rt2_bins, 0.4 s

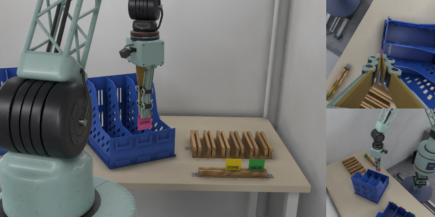R 252 -616 189, -1 0 -100, 88 -48 -1, 0. Base. Camera -585 537 693, 52 -79 -33, -83 -56 3

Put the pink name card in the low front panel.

0 129 128 122 128 128 128 255 128 128 128
